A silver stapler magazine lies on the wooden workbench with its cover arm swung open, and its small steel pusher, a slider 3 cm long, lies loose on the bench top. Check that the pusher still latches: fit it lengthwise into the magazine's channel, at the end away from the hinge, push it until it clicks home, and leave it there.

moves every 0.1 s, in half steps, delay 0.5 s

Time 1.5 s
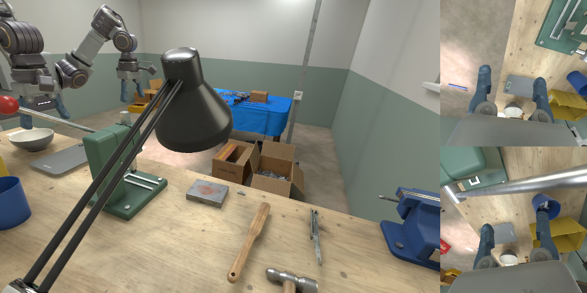C526 R399551372500600500462500408072e339478358 L427550439500600500462500408072e395486485

hold
R504484505
R508460514
R515430522
R518408529
R518408529
R515422526
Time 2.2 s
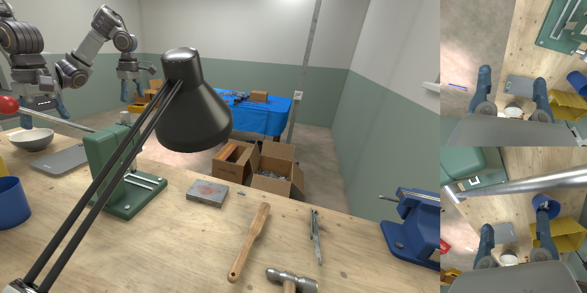C526 R399551372500600500462500408072e339478358 L427550439500600500462500408072e395486485

R512448518
hold
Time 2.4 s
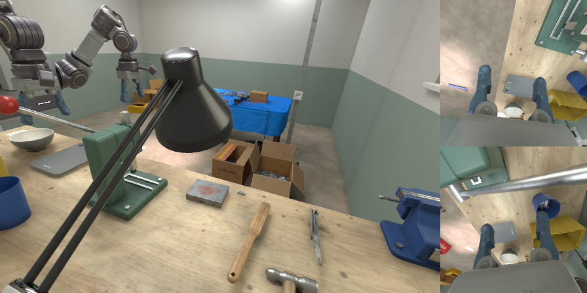C526 R400547373500600500462500408072e339477359 L427551439500600500462500408072e395486485

hold
hold
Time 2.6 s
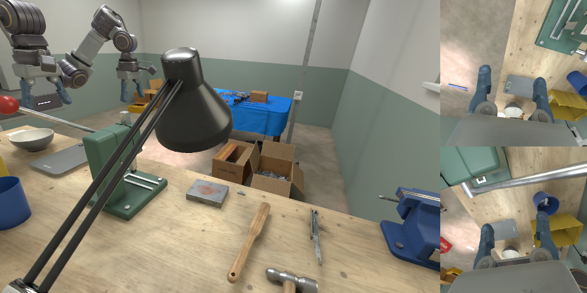C526 R401539375500600500462500408072e338476362 L427551439500600500462500408072e395486485

R500500500
hold
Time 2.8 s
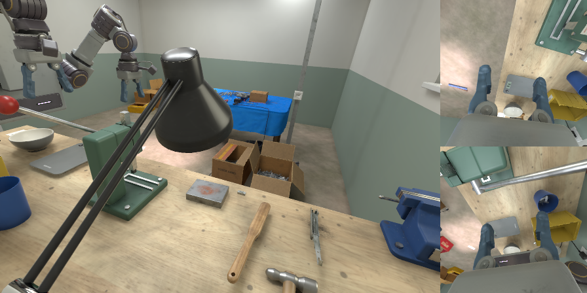C526 R403533377500600500462500408072e338476366 L427551439500600500462500408072e395486485

hold
B502504495
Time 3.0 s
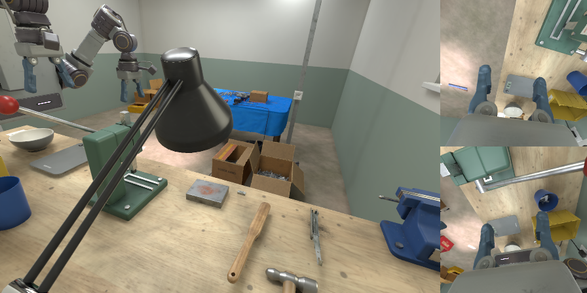C526 R403531378500600500462500408072e338476368 L427551439500600500462500408072e395486485

B506511487
B510518478
B514525470
B518531461
B522537454
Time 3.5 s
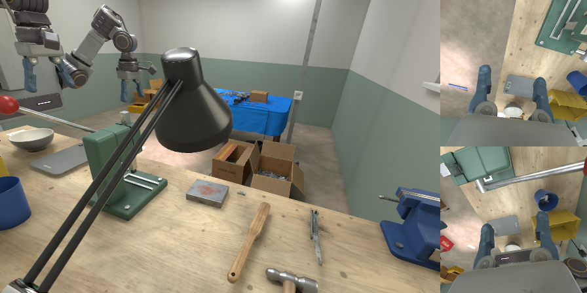C526 R403531378500600500462500408072e338476368 L427551439500600500462500408072e395486485

B525542447
B528547441
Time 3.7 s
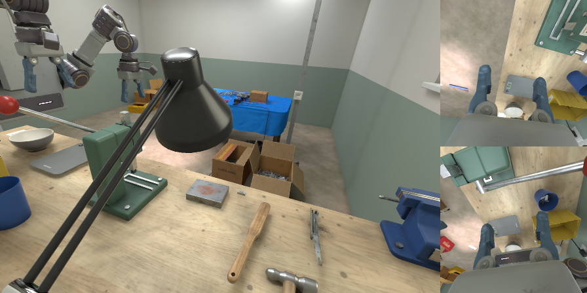C526 R404531378500600500460500408072e339476370 L429551438500600500460500408072e397486485

B531551435
B534555431
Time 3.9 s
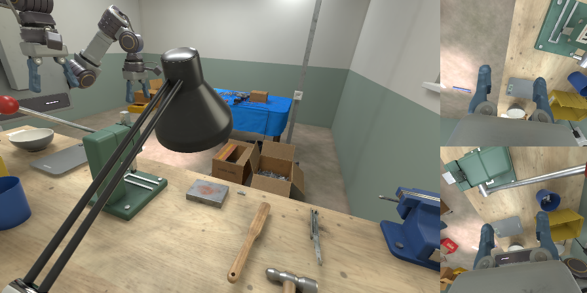C526 R406531378500600500456500410072e341476373 L434551437500600500456500410072e404486486

B535557428
B537559425
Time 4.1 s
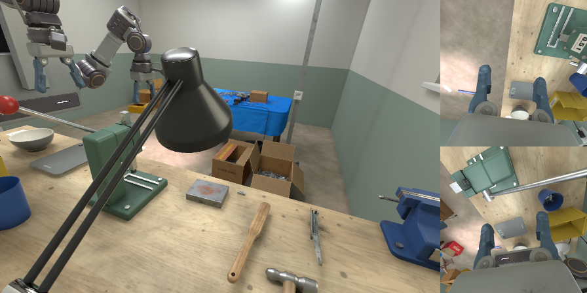C526 R410531378500600500450500413072e344476377 L442551435500600500450500413072e416486485

B538560423
B538561422
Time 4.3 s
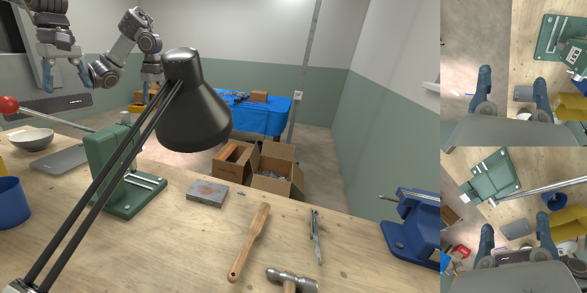C526 R415531378500600500443500418072e349476382 L452551432500600500443500418072e430486484

B538560423
B537559425
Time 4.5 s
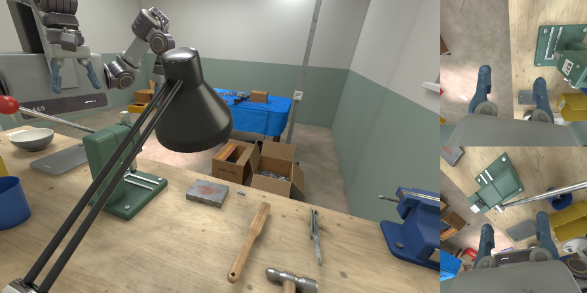C526 R421531377500600500435500424072e356476388 L463551427500600500435500424072e446486481

B536557427
B534555430
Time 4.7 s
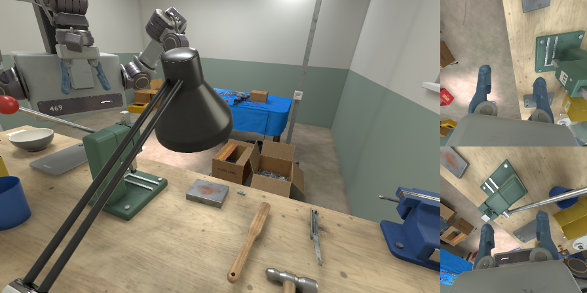C526 R427531375500600500427500432072e364476394 L474551420500600500427500432072e464486476

B531552434
B528548440
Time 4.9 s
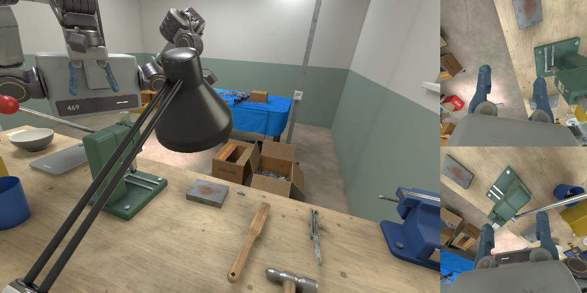C526 R433531373500600500419500441072e372476398 L485550412500600500419500441072e482486468

B526543446
B523537453
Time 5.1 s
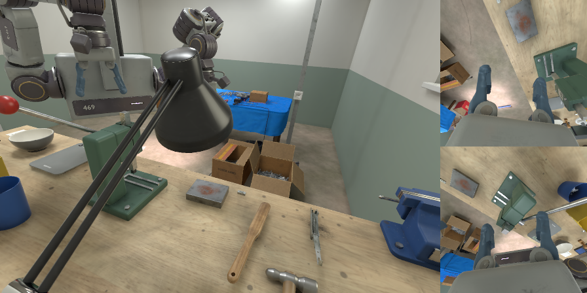C526 R439531370500600500413500451072e381476402 L495550402500600500413500451072e498486459

B519532460
B514526468
